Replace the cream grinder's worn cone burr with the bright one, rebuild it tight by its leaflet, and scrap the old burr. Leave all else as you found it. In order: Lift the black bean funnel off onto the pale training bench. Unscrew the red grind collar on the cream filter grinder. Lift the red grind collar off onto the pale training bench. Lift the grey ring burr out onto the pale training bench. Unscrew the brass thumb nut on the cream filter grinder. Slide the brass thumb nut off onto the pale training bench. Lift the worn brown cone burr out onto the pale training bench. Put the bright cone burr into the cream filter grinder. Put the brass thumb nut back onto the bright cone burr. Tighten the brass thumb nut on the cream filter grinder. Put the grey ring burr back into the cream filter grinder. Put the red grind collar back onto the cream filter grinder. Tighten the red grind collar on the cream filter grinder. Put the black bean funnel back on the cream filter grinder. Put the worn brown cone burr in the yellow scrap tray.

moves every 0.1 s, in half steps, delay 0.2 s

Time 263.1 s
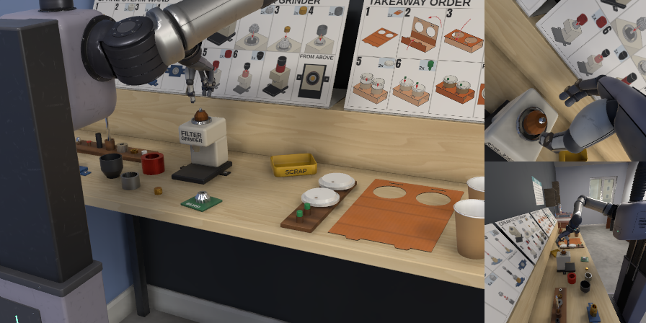C521 R469605643500600500549500587050t512508604i520571605m506571605r492534555e507533572

R498554501499502498500t500506500i500497500m500498500r500500499
R497552499t500503500i500497500m500497500r500499500
R497546499t500504500i500495500m500495500
R497532499500500500500t500504500i500495500m500495500r500500501
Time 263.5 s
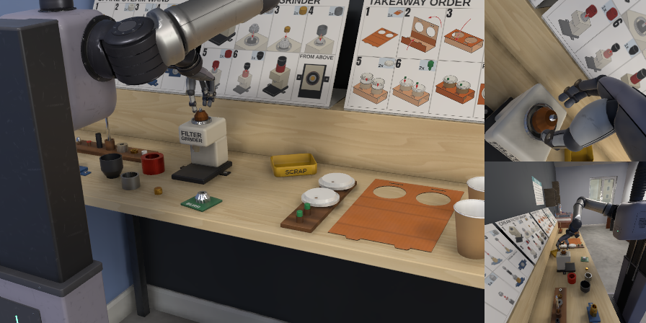C521 R469612643500600500550500587043t512513604i520568605m505568605r492534555e507536574

R497518499i500495500m500495500
Rt500499500i500496500m500495500
Rt500498500i500496500m500495500
Ri500496500m500495500
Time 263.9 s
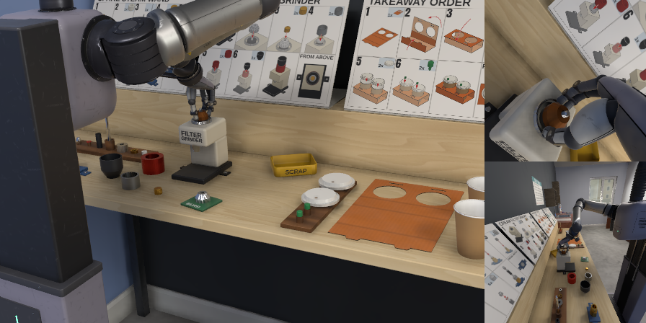C521 R469617643500600500550500587034t512516604i520562605m505562605r492534556e507539576

Ri500496500m500501500
Ri500496500
Rt500503500i499500500m500498500
R497498499t501510499i499497499m500495499r500500498
